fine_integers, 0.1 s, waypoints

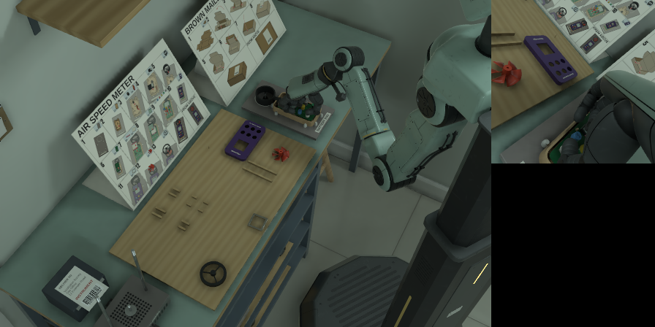R 542 56 829, 0 0 -100, 58 81 0, 16, tips 22 32 129, 23 81 130, 8 53 90, -13 48 80. Base. Camera -491 780 2288, 52 -27 -81, -47 -88 -1
54177,5633,82948,-9599,-29893,30,1615,2238,3165,12878,2293,8105,13038,793,5275,8954,-1334,4814,7977,0,0,0

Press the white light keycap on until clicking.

54174,5640,82265,-9396,-29912,-3,1575,2241,3139,12882,2286,8070,13034,788,5212,8899,-1332,4814,7988,2,-2,4
